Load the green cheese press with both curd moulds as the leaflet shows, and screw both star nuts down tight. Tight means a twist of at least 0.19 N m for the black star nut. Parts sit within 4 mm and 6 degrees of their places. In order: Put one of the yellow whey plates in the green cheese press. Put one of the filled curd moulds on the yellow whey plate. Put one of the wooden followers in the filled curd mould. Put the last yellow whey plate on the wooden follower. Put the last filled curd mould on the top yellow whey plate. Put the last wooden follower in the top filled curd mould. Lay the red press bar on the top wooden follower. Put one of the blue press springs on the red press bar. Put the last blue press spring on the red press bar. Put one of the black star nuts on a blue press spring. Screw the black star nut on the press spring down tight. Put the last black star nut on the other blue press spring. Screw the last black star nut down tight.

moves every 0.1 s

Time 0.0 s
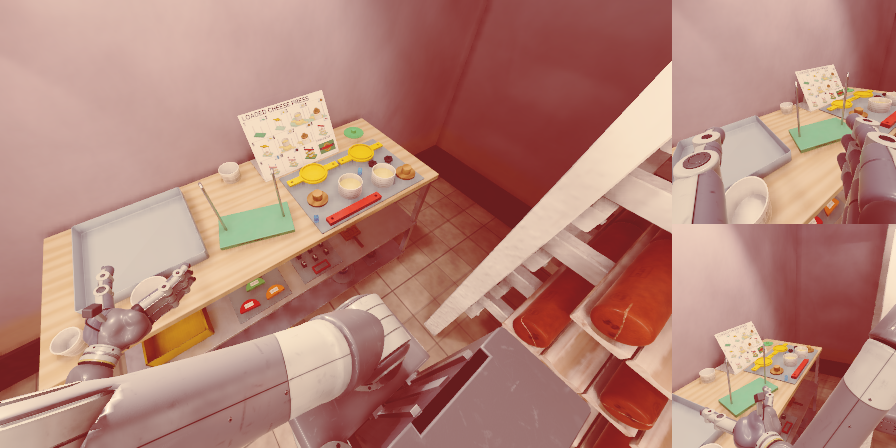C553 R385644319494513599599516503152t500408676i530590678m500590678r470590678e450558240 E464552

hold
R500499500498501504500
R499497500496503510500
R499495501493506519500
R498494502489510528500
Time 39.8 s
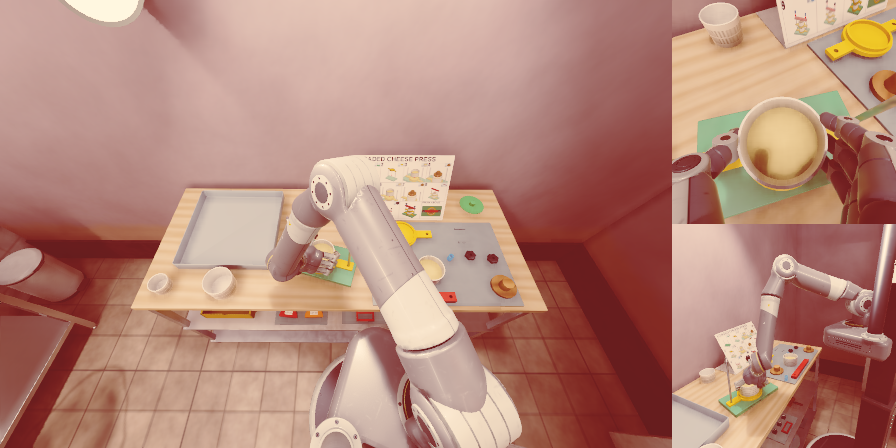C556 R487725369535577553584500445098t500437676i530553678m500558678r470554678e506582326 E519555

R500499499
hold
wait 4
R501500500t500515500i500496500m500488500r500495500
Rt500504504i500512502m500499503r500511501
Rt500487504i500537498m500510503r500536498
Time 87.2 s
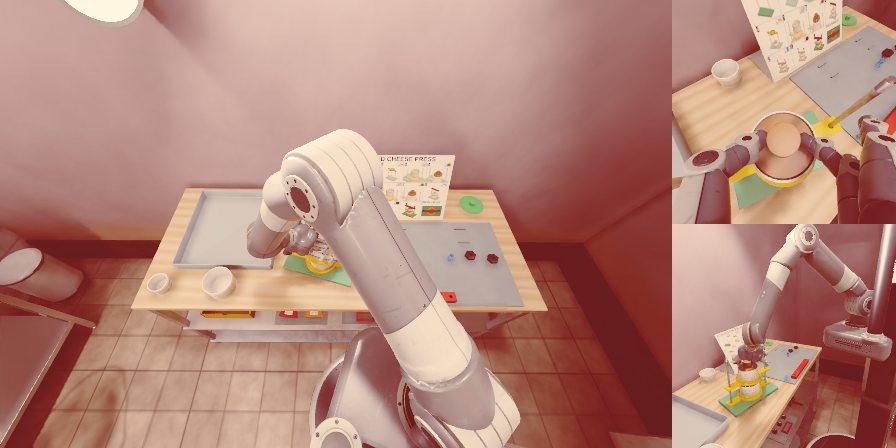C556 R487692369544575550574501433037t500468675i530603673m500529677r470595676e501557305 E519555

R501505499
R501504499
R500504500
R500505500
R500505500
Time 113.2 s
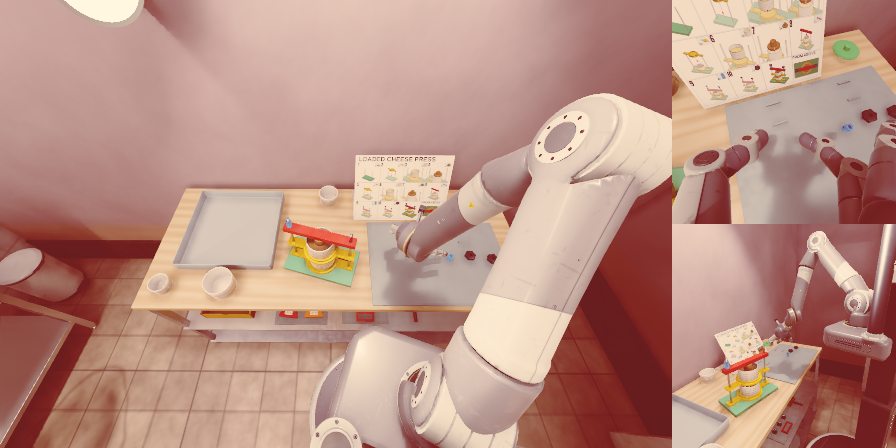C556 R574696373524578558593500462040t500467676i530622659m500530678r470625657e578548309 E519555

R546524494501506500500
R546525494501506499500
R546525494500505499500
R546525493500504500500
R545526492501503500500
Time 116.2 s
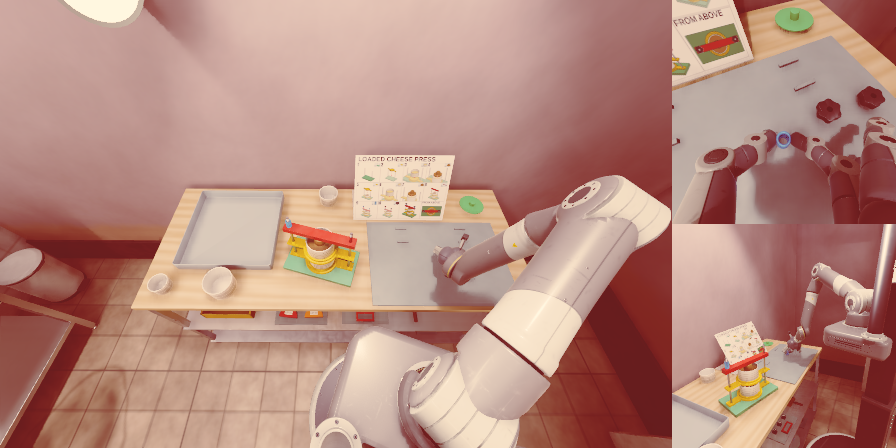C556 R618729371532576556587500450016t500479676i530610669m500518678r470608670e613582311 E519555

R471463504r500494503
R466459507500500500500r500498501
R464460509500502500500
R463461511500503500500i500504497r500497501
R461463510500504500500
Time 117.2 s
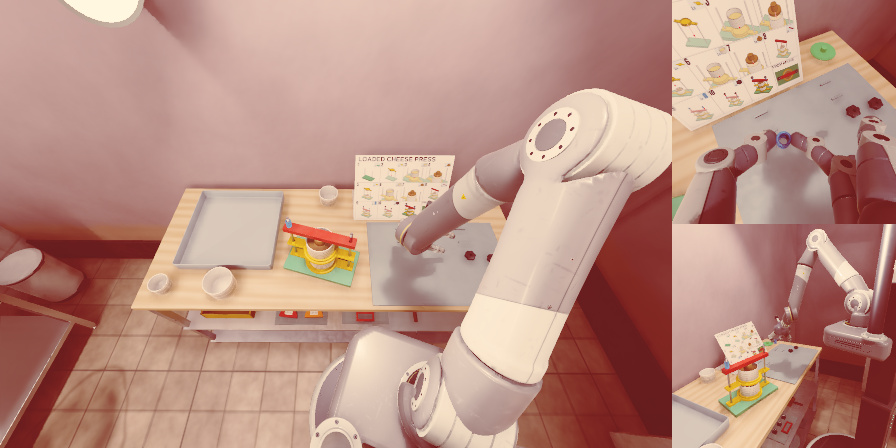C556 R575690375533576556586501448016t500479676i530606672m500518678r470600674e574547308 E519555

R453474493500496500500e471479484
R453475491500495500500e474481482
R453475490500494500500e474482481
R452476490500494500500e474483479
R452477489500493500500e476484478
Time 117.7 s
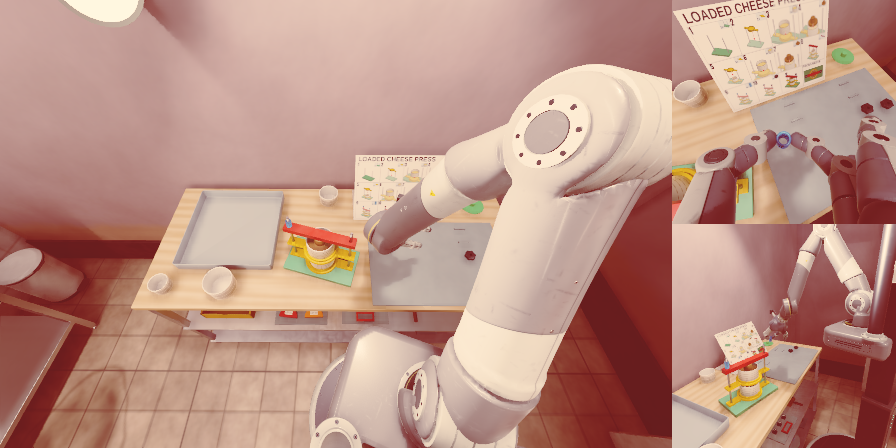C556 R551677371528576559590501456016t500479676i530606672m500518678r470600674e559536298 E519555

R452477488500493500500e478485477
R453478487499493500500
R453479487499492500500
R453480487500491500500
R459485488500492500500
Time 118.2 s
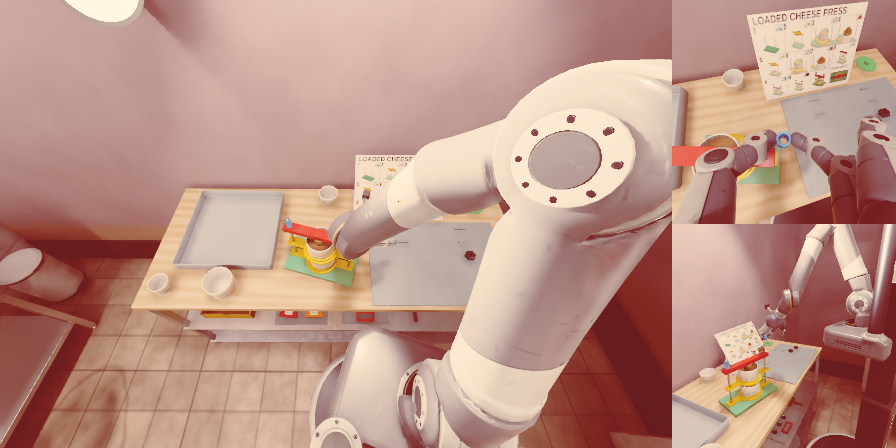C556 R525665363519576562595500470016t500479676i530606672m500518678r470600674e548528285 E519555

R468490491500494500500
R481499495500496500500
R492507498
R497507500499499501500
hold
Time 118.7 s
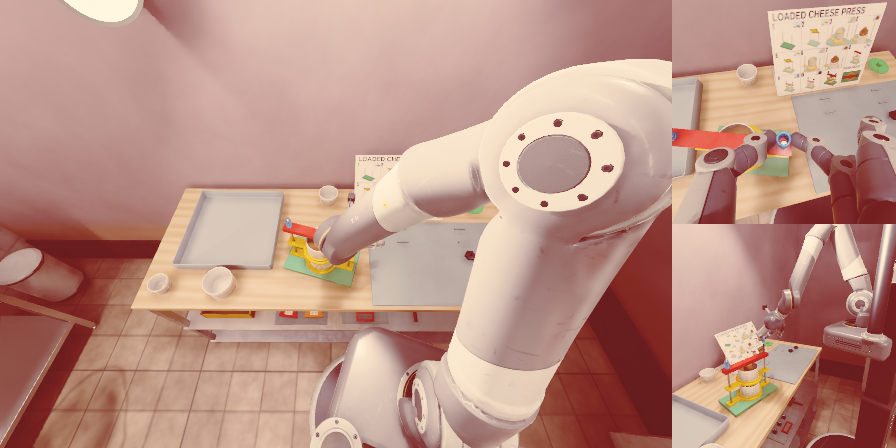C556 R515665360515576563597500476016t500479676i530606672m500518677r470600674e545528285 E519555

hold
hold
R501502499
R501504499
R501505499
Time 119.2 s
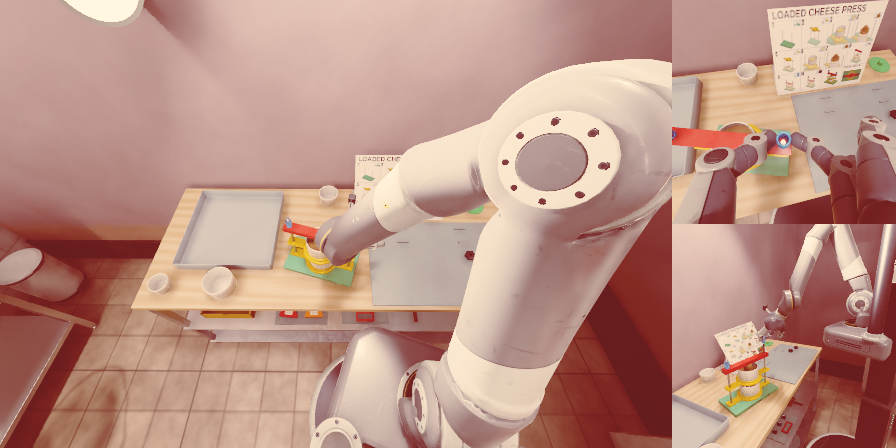C556 R515666360515576563597500476016t500479676i530606672m500518677r470600674e546529286 E519555

R500505500
R500506500
R500506500
R501505500
R501505500
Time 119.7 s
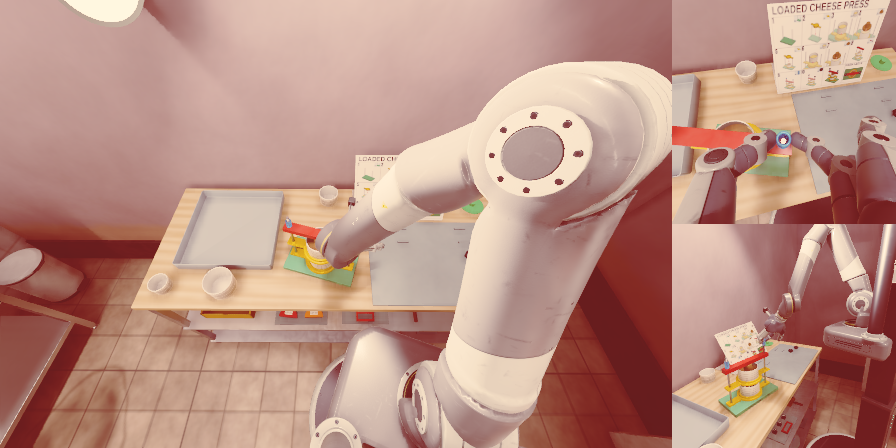C556 R515669360515576563597500476016t500479676i530606672m500518678r470600674e545530289 E519555

hold
hold
hold
R500507500t500506498m500491497
R500515500t500508498i500504497m500488496r500498501
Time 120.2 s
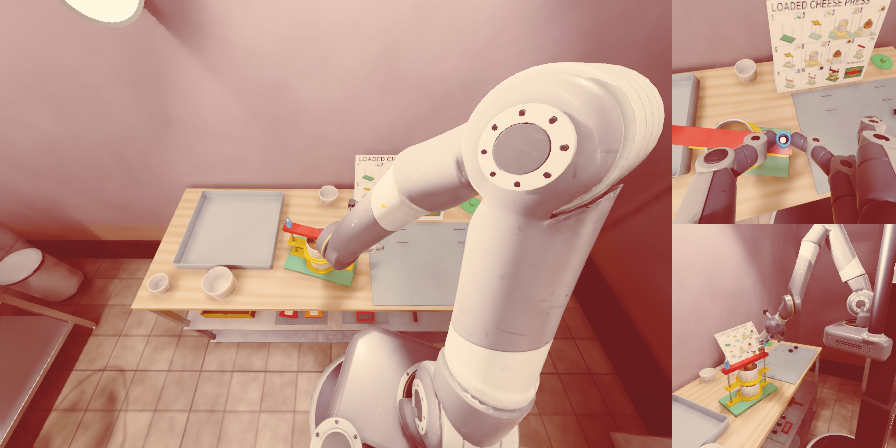C556 R515672360515577563597500476015t500479676i530606672m500518677r470600674e545532292 E519555

R499520501t500509497i500503498m500487495r500497502
R499521500t500507498i500502499m500490497r500497501e500516526
R500517499t500502499i500501499m500497499r500501500
R501511500t500499500i500501500m500501500r500502499
R500505500t500497500m500502500
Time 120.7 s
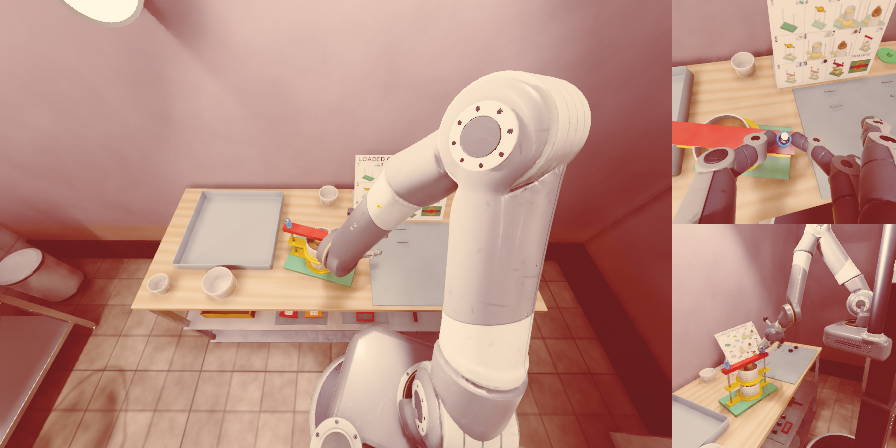C556 R515681360515576563597500476017t500478676i530607671m500519678r470599674e545538303 E519555

Rt500496500i500499501m500503500
Rt500495500i500499501m500504500
Rt500492500i500509494m500509500r500512493
Rt500493500i500508494r500516490
Ri500514490m500506500r500516490
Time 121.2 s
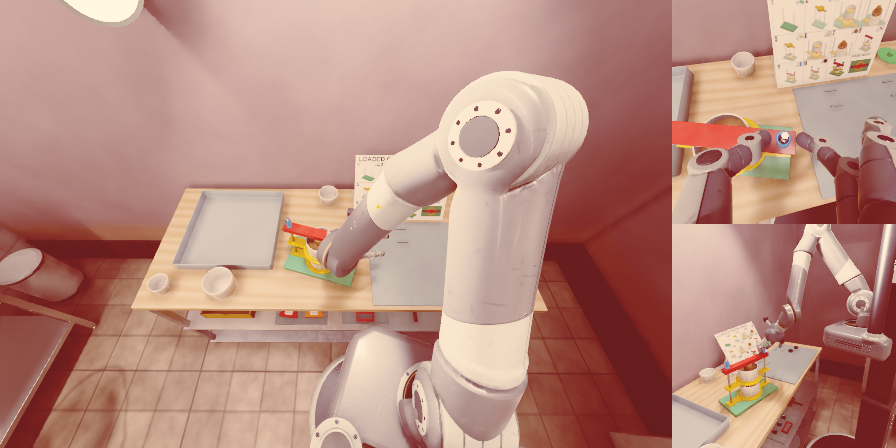C556 R515681360515576563597500476034t500470676i530610669m500528678r470611667e545539303 E519555

Ri500509493r500514489
R501495501i500509493r500510492
R502487503500499500500i500505496m500501500r500507494
R508478508500497500500t500492500i500505496m500508500
R517471515500494500500t500488500i500505496m500512500
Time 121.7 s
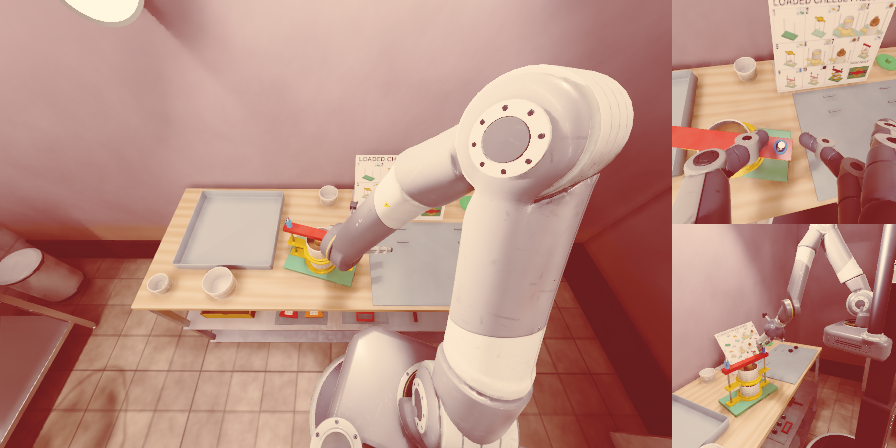C556 R517674363513576563598500480044t500466676i530618663m500533678r470624658e547535297 E519555

R529472520498491500500i500505496m500511500r500501499
R541481521497488501500t500493500i500505495
R548493519495486501500i500504496
R551503514494486501500i500504496
R552509511493486500500i500503497
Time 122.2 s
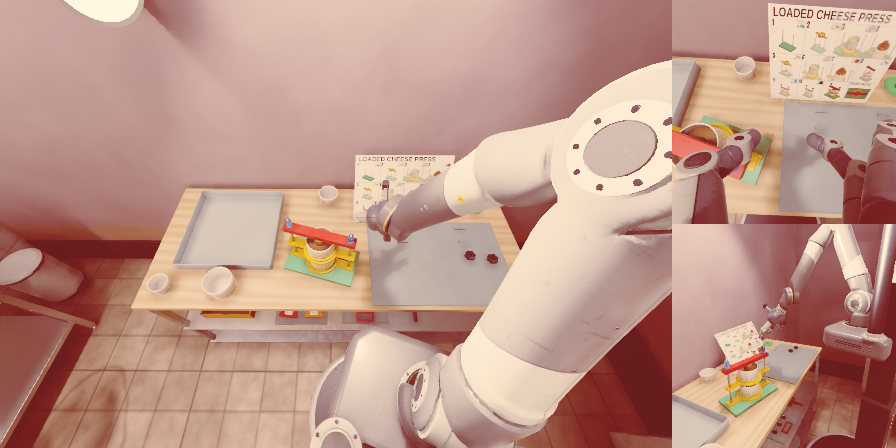C556 R537668372500581559600500501061t500457676i530620661m500541678r470624657e560528284 E519555

R552513508492486500500
R551516506492485499500
R550518505493485499500i500503497
R549520503493486499500i500503497
R548522502492486498500i500503497
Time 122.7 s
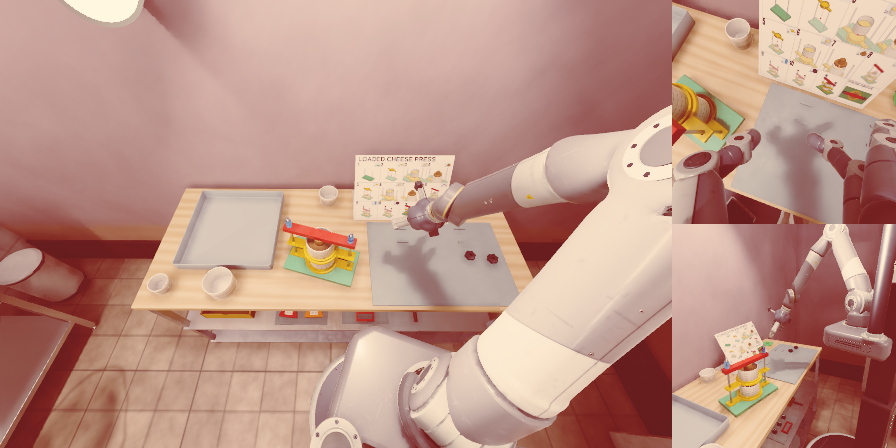C556 R568679375486589543595500531061t500457676i530618663m500541678r470624657e580535288 E519555

R547522502492486497500i500506494
R546523502493486497500
R547524501493486496500
R547525501493486495500
R545525501493486495500
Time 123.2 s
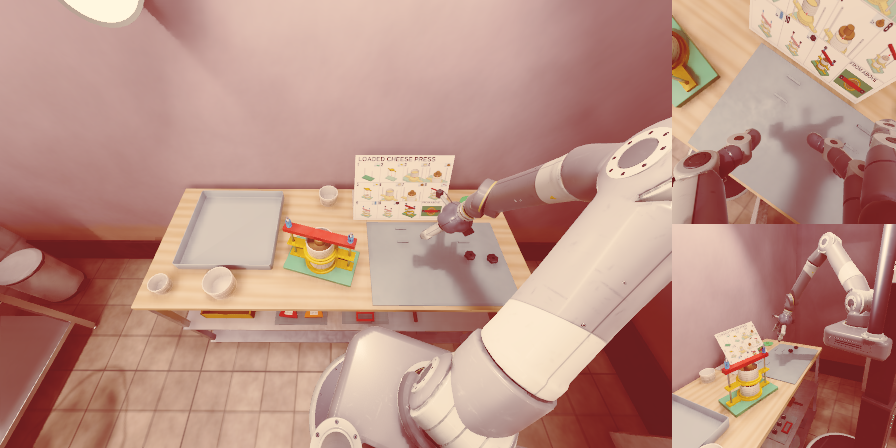C556 R593692376482595526583500556061t500457676i530619662m500541678r470624657e593547297 E519555

R544525501493486495500
R545525500494486495500
R544526500495485494500
R544527500495485493500
R543527500495485493500
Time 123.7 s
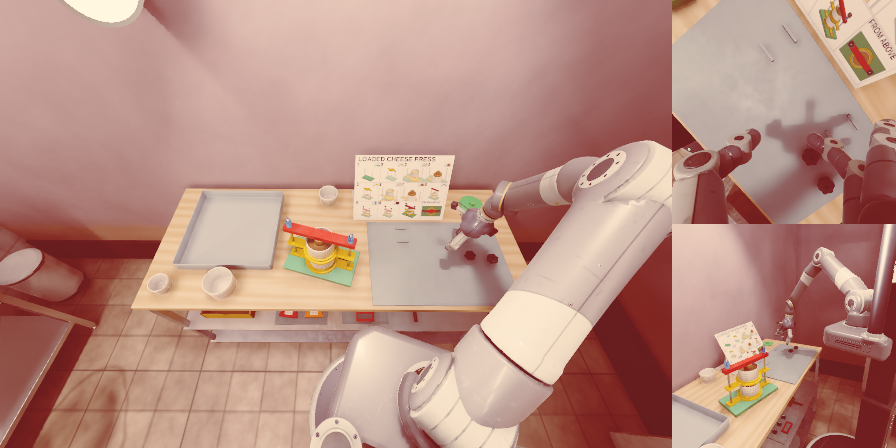C556 R618707375487599510563500578061t500457676i530619662m500541678r470624657e603562307 E519555

R543528500496485493500
R543529500496485493500
R540528500496485493500
R537528500497486493500
R529524500499488494500
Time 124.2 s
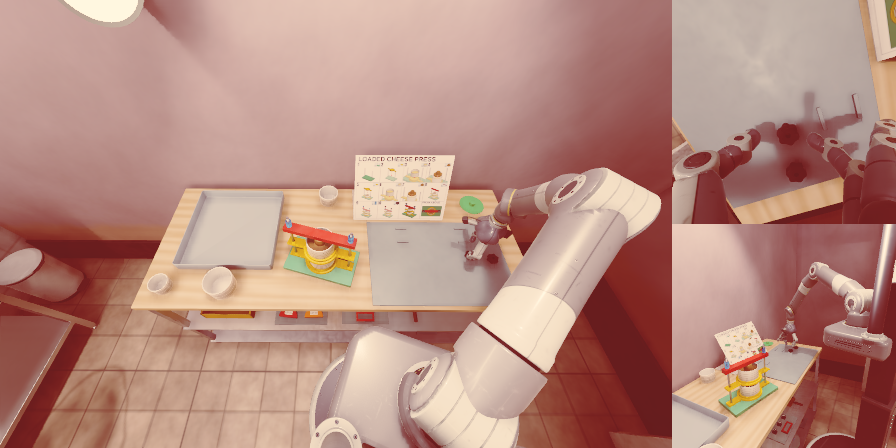C556 R640722375496600501539501592061t500457676i530619662m500541678r470624657e609581314 E519555

R520519500499492495500
R511511501500496497500
R503505501
hold
R499500499500500499500
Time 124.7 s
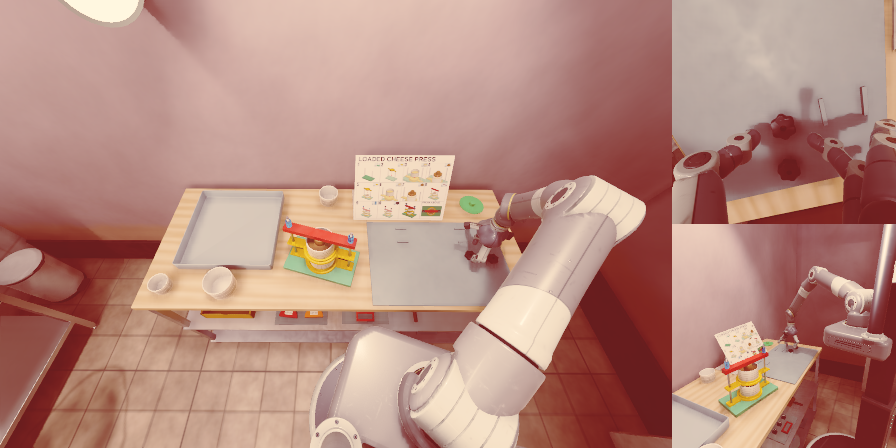C556 R645727375500600500533500594061t500457676i530619662m500541678r470624657e611586316 E519555

R499499500
hold
hold
R501507499t500504500m500496500
R501514499t500505500m500495500
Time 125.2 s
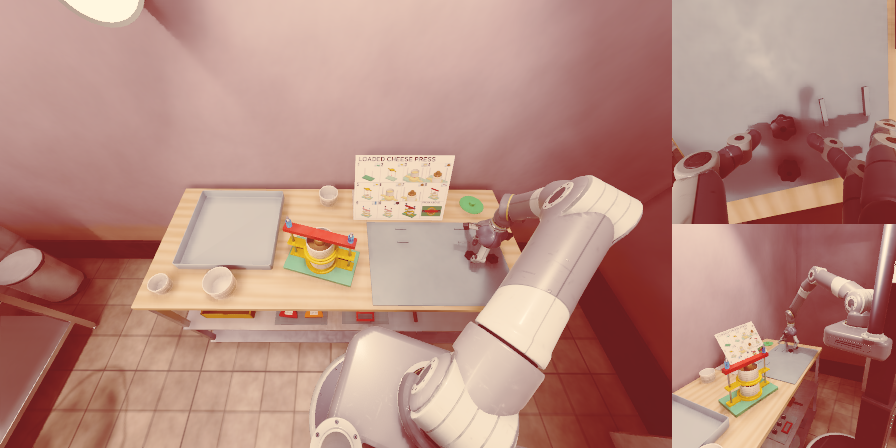C556 R645729375500600500533500594059t500458676i530619662m500540678r470624657e611587316 E519555

R500519499t500505500
R500519500t500508500m500492500
R500516499t500512500m500488500
R500511500t500512500m500488500
R500506500t500504499m500496499
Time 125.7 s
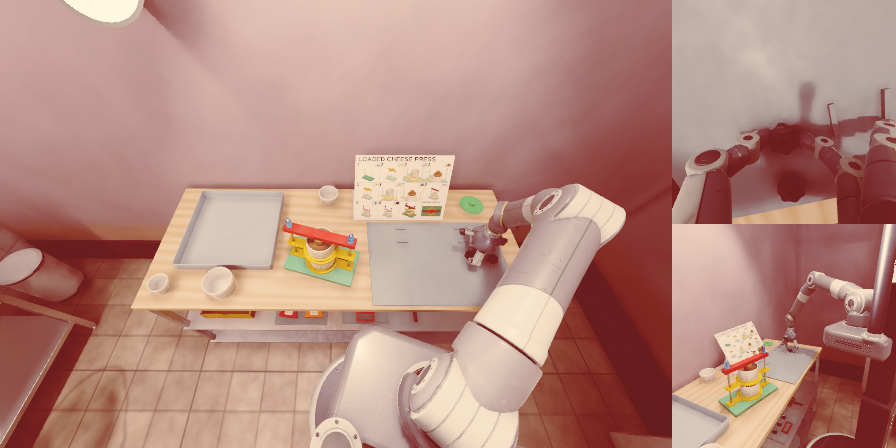C556 R645737375500600500533500594037t500468676i530619662m500529678r470624657e612594318 E519555

Rt500509497i500503497m500486495r500495504
Rt500517494i500499500m500473490r500493506
Rt500522492i500496503m500466486r500492506
Ri500495504m500468487r500492506
Rt500523492i500496503m500467486r500492506
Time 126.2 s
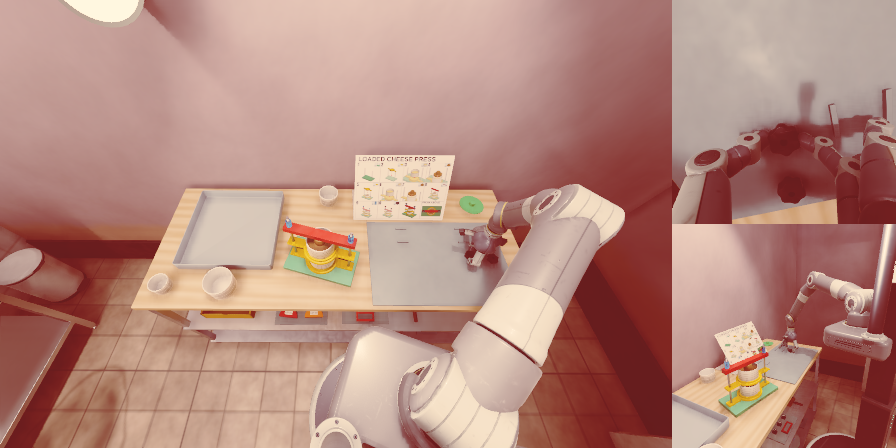C556 R645737375500600500533500594034t500470675i530611668m500527677r470615664e612594318 E519555

Rr500492505
Ri500498501r500492505
R499499500r500492505
R493494501500497500500i500498501r500492505
R485487501500494500500i500496502r500492504
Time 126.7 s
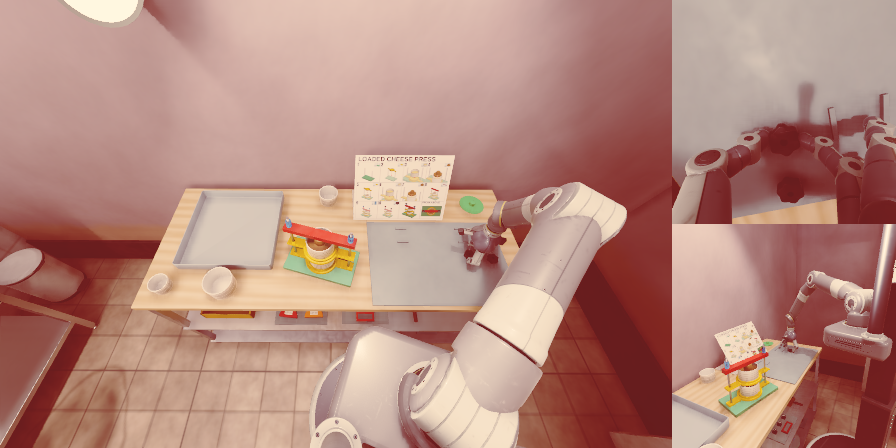C556 R642735375500600500530500595034t500470675i530608670m500527677r470603672e611593318 E519555

R472480502500492500500i500495503r500492504
R461476503500491500500i500495503r500493504
R455475504500490500500i500495503
R453475503500490501500
R453474504500490501500
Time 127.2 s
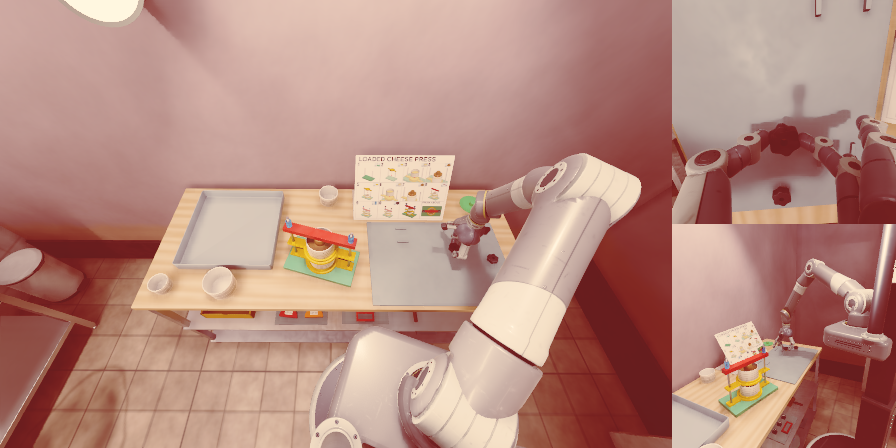C556 R620722376500600501513499599034t500470675i530601674m500527677r470595676e601577318 E519555

R454474504499490500500
R454474504499490500500
R453474504499490501500
R454474504499489501500
R454474504499489500500
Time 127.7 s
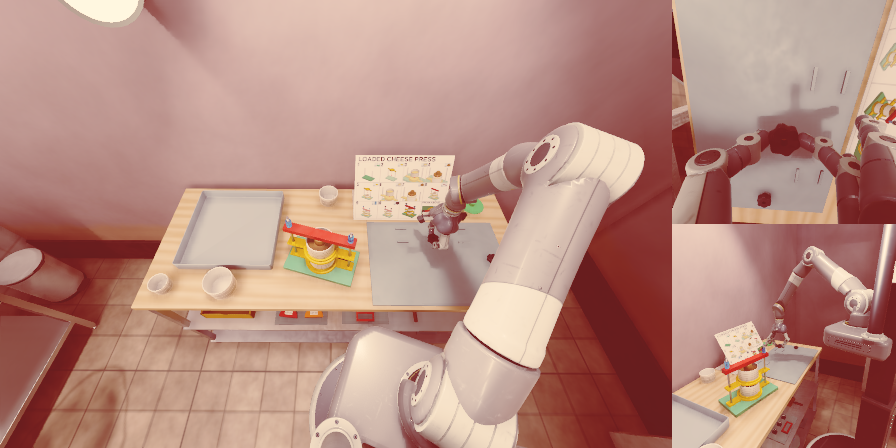C556 R595708379500600501492499600034t500470675i530600674m500527677r470595677e588563317 E519555

R454474505500489500500
R454473506500488500500
R455472505499487500500
R455472504499487501500
R455472504499486501500
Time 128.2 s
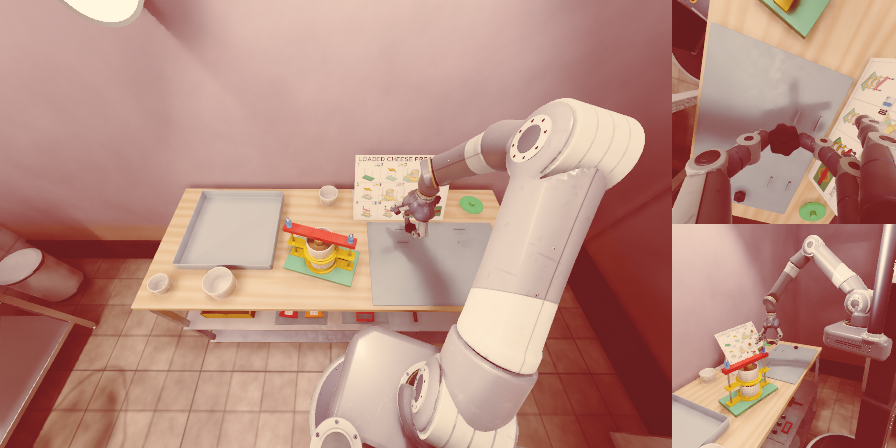C556 R570693381500600501469499595034t500470675i530600674m500527677r470595677e575552314 E519555

R455472505500485500500
R454473505500485500500
R453474504499484500500
R453475503499483500500
R453477502500482500500
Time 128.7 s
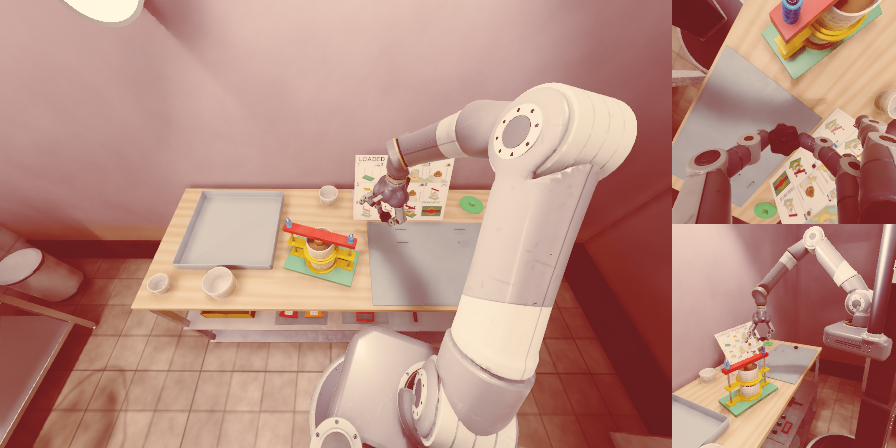C556 R544678383500600500441500581034t500470675i530600674m500527677r470595677e564546310 E519555

R452480500500482501500
R450482499500483501500
R449485499500484500500
R448488498500484500500
R447490497499485500500
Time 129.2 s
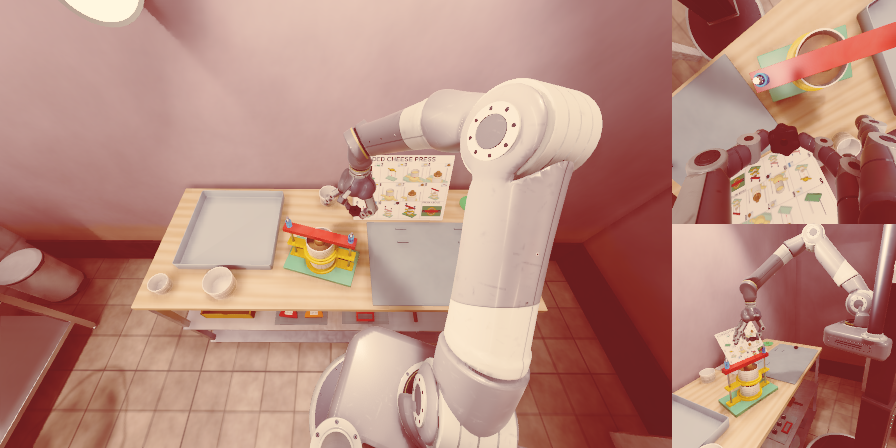C556 R516670382500600500418500558034t500470675i530600674m500527677r470595677e555544310 E519555

R448491496500486500500
R448492496500487501500
R448493496500487501500e482508508
R448494496500487500500e481510509
R447494496500487500500
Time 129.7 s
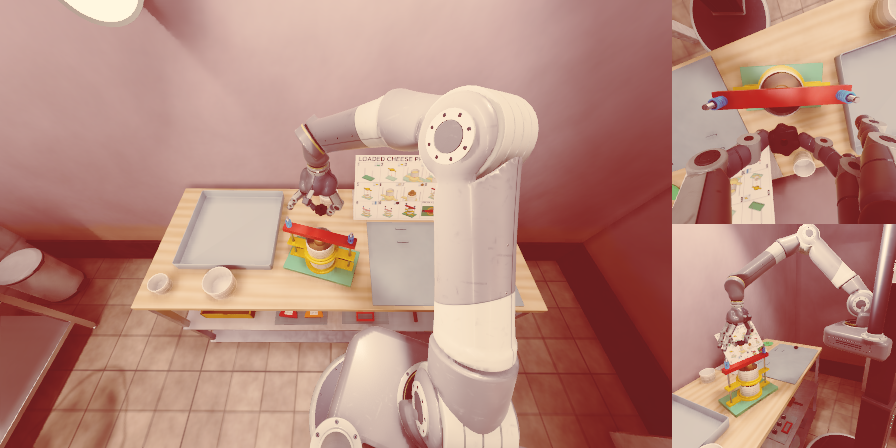C556 R487666380500600500406500535034t500470675i530600674m500527677r470595677e544547314 E519555

R447495496500488500500
R448496496501488501500
R452498497501488501500
R459500497500489500500
R474506498500493500500
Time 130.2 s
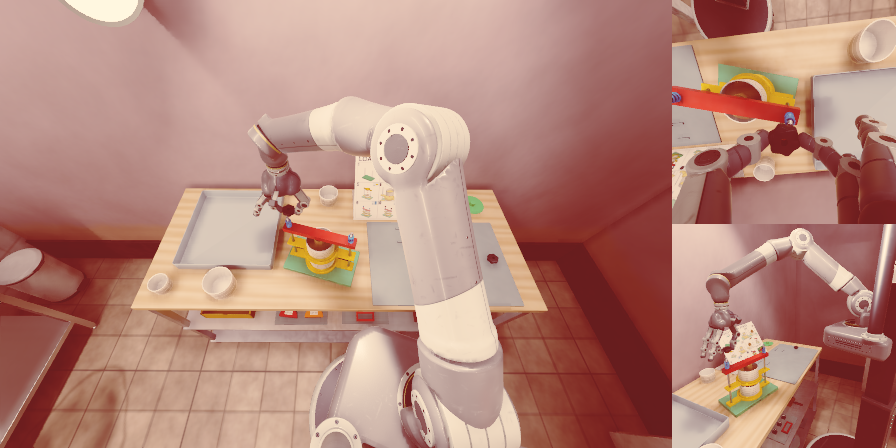C556 R461665378500600500401500514034t500470675i530600674m500527677r470595677e530555318 E519555

R489510499501496501500
R499506500
hold
R500500500500500500500
hold
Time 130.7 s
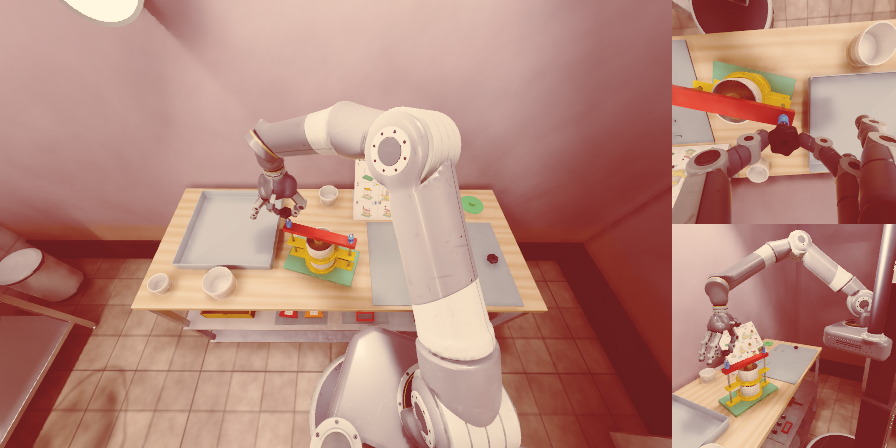C556 R460667378500600500401500512034t500470675i530600674m500527677r470595677e528556319 E519555

hold
hold
hold
R501499500
hold
hold
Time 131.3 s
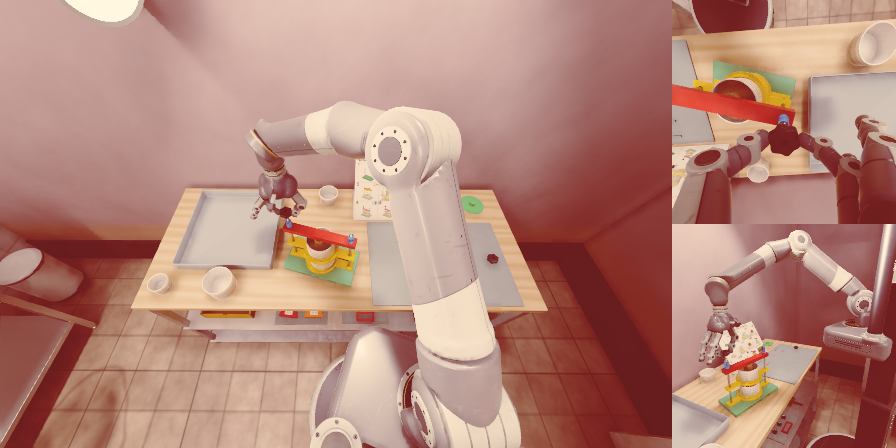C556 R460667378500600500401500512034t500470675i530600674m500527677r470595677e528556319 E519555

hold
hold
R501502500
R501504500499500500500
R501505500
R500505500
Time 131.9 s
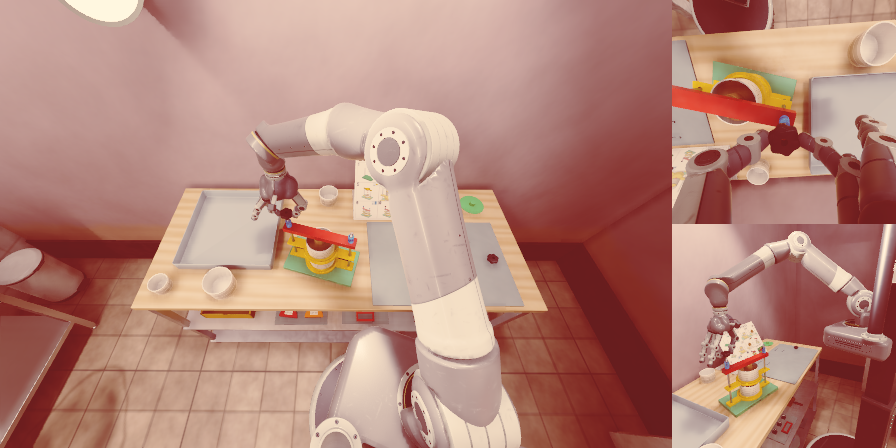C556 R460669378500600500401500512034t500470675i530600674m500527677r470595677e528557320 E519555

R500505500
R500504500
R500504500
R500505500
R500505499
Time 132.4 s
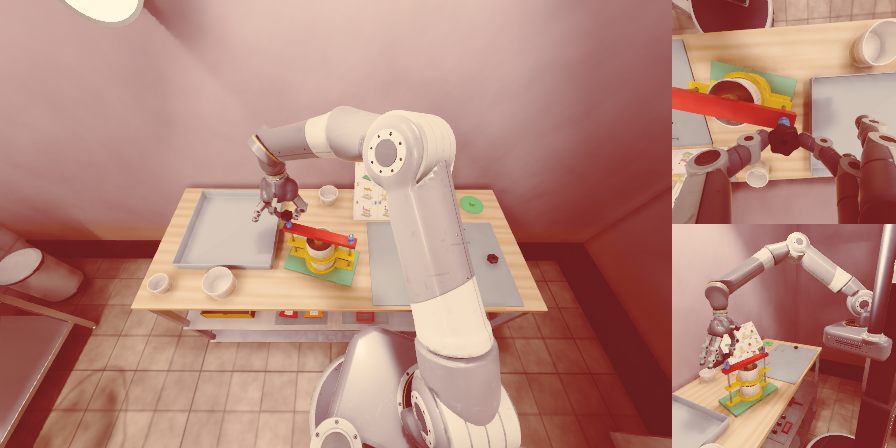C556 R460672378500600499401500512034t500470675i530600674m500527677r470595677e528559321 E519555

R500504500
R501504500
R501504500
hold
hold
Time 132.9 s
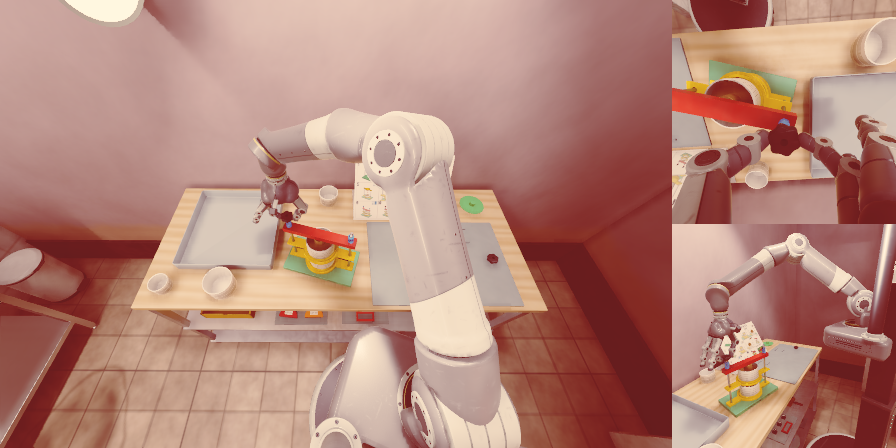C556 R460673378500600500401500512034t500470675i530600674m500528677r470595677e528559321 E519555

R500501499500502500500
R500500499500506500500
R500500500500515500500
R500501500500525500500
R500501499500537499500
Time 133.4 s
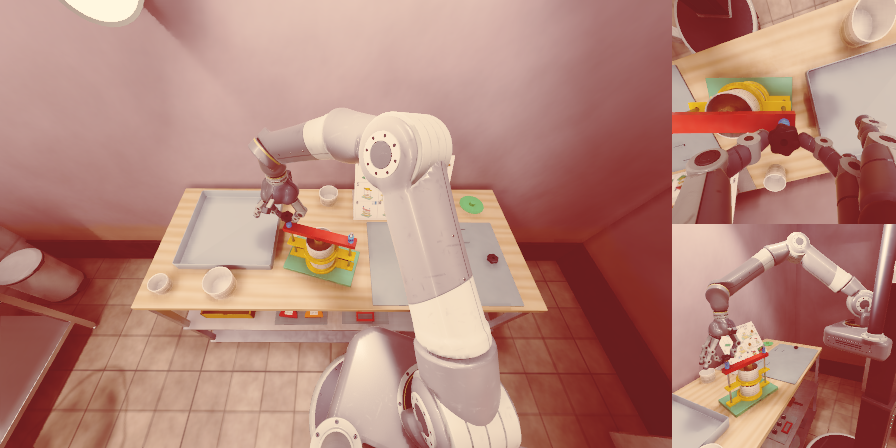C556 R460673378500600500409500540034t500470675i530600674m500528677r470595677e526559320 E519555

R500501499500547499500
R500501500500551500500
R500500500500551500500
R500501500500551500500e492497494
R500501500500551500500
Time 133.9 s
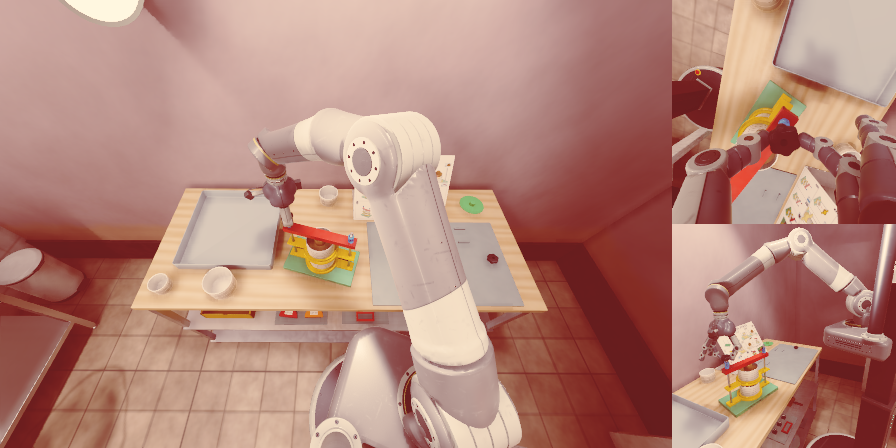C556 R460673378500600500482500598034t500470675i530600674m500527677r470595677e521556317 E519555

R500500500500551500500
R500501500500551500500
R500501500500552500500
R500501500500552500500
R500501500500551500500
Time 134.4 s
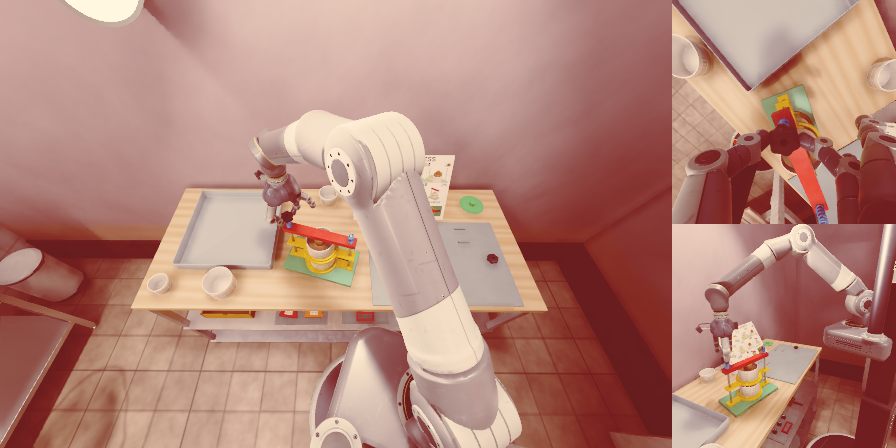C556 R460673378500600500572500569034t500470675i530600674m500527677r470595677e514555312 E519555

R500501500500551500500
R500501500500551500500
R500501501500551499500
R500501501500551499500
R500501501500551500500
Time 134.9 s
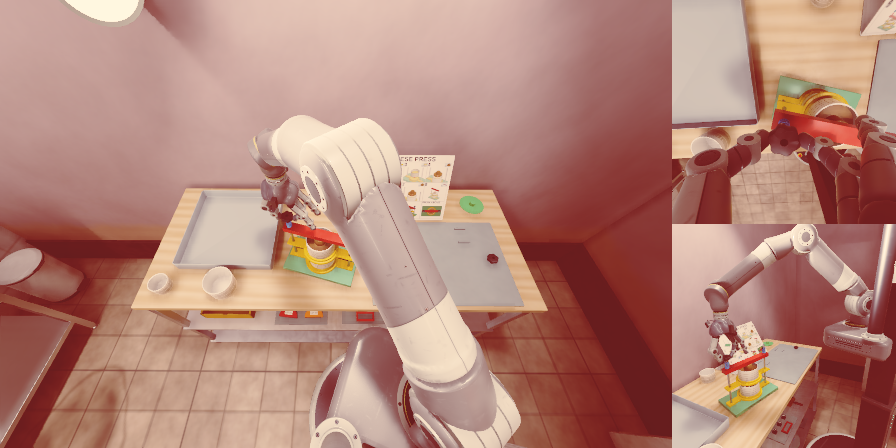C556 R460673378500600500598500478034t500470675i530600674m500528677r470595677e507554307 E519555

R501501500500552500500e490501493
R501501500500550500500
R501501501500541500500
R501501500500530499500
R501501500500518499500
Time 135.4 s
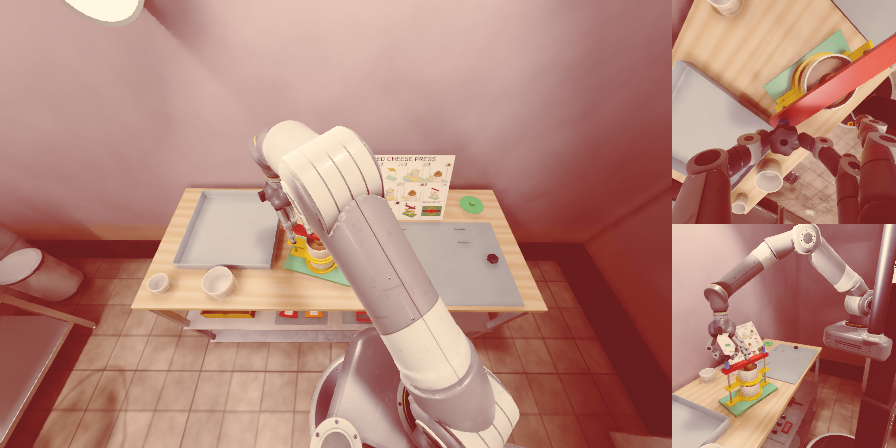C556 R460673378500600500558500419034t500470675i530600674m500527677r470595677e501555303 E519555

R501501500500509500500
hold
hold
R501501500500500500500t500517495m500474491
Rt500506499m500491498
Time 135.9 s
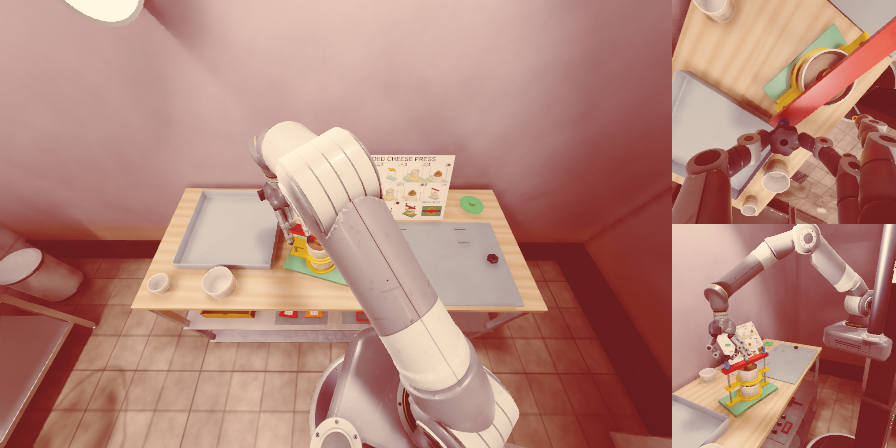C556 R460673378500600500551500414034t500470675i530600674m500528677r470595677e500555303 E519555

R501501500500497500500t500499500m500501500
R501501500500493500500t500498500m500502500
R501501500500484500500t500497500m500503500
R500501500500474500500t500496500m500503500
R500500500500462500500m500503500
